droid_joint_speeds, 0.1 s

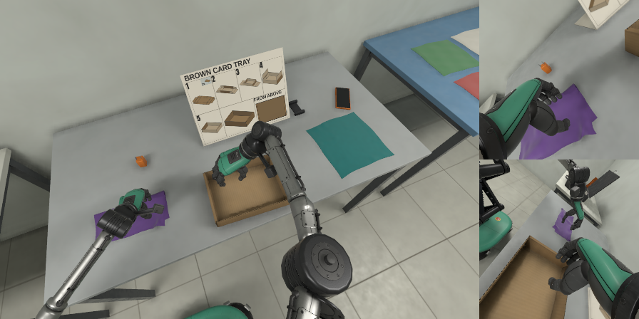R joints 68 52 -61 50 112 -87 -92, 535 -376 943, 0 4 -100, 9 100 4, 44, tips 15 17 124, 21 76 125, 4 76 125, -13 76 122, -27 79 109. L joints 49 -3 -54 64 6 -68 49, 585 -76 858, 3 0 -100, -100 7 -3, 47, tips 15 -16 124, 21 -78 125, 4 -78 125, -12 -79 122, -28 -81 109. Torso joints 314. Base. Camera 220 -313 1601, 49 -15 -86, -35 -94 -4

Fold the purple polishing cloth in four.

[0.01, 0.01, 0.00, 0.00, 0.00, -0.01, 0.01, 0.55, 0.000, 0.000, 0.000, 0.000, 0.000, 0.000, 0.000, 0.000, 0.000, 0.000, 0.000, 0.000, 0.000, 0.000, 0.000, 0.16, -0.11, -0.20, -0.27, 0.09, 0.09, 0.18, 0.50, 0.000, 0.000, 0.000, 0.000, 0.000, 0.000, 0.000, 0.000, 0.000, 0.000, 0.000, 0.000, 0.000, 0.000, 0.000, -0.007, 0.000, 0.000, 0.00]
